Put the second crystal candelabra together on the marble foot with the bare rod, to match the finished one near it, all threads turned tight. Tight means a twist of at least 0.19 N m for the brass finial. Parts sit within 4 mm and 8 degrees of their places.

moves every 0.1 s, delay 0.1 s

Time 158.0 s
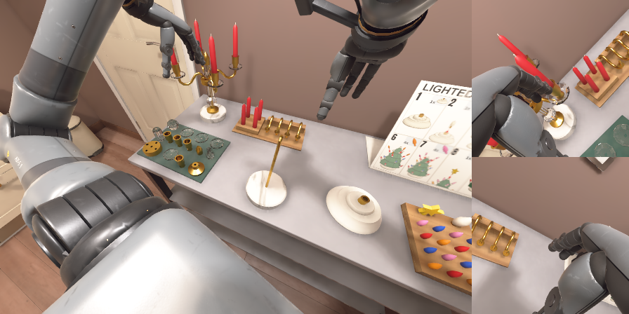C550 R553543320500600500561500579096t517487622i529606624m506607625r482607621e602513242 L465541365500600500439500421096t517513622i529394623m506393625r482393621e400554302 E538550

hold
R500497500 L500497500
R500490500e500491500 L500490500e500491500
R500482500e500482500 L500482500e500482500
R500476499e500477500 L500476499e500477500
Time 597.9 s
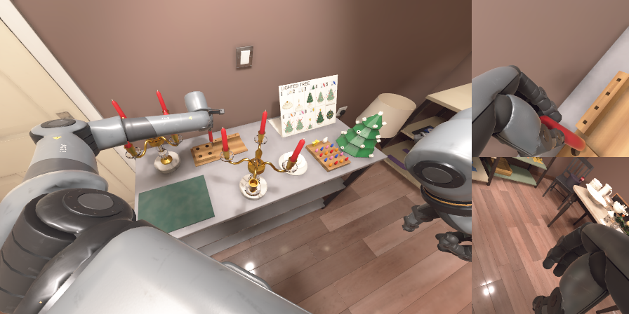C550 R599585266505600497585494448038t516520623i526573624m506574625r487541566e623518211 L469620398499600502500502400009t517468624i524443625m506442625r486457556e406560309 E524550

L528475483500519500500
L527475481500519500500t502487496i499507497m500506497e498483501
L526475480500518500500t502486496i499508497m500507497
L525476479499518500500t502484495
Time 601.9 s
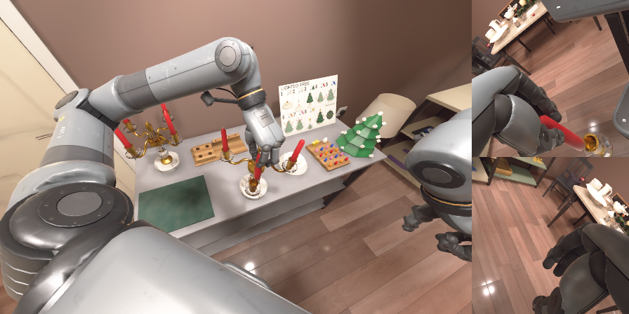C550 R600585266505600497585494448038t516520623i526573624m506574625r487541566e623518211 L517578311504600499442504581009t517468624i524444625m506442625r486457556e420551319 E524550

hold
L499501498500500501500
L498502497
L498503496501500501500
L498504496501500502500
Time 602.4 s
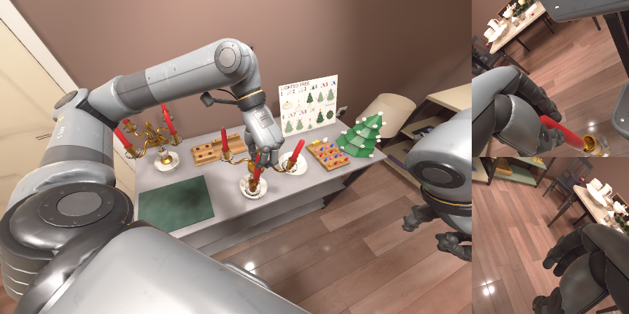C550 R599585266505600497585495448038t516520623i526573624m506574625r487541566e623518211 L516579311503600499442503581009t517468624i524444625m506442625r486457556e419551319 E524550

L498504497
L498504497500500501500
L498504498
L499504499
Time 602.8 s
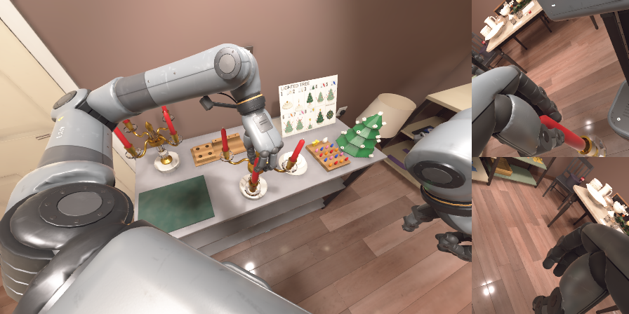C550 R599585266505600497585495448038t516520623i526573624m506574625r487541566e623518211 L515581309501600500442501581009t517468624i524444625m506442625r486457556e419551319 E524550

L500504500
L500504500
L500504500
L500503500
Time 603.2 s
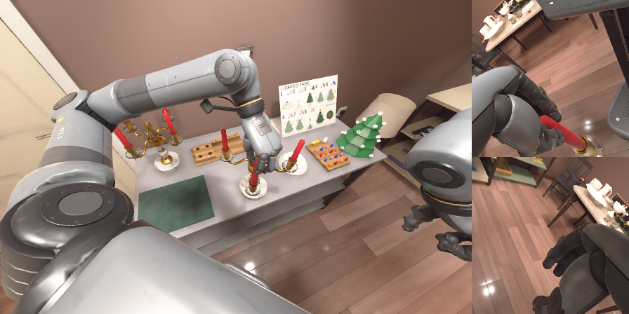C550 R599585266505600497585495448038t516520623i526573624m506574625r487541566e623518211 L515583309501600500442501581009t517468624i524444625m506442625r486457556e418552319 E524550

L500504500
L500505500
L500505500
L500505500
